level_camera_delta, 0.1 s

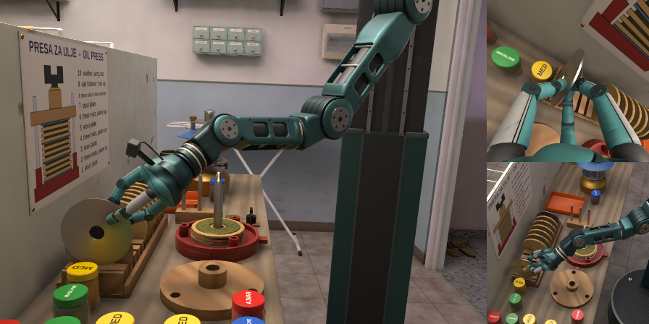R -219 249 711, -79 62 1, -2 -4 100, 0, tips 0 -10 151, 5 3 151, -5 3 150. Base. Camera 374, 1 20 98, 100 -4 0

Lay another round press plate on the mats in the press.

R515467495518495502540t500529478i466480465m533481466 B500500500
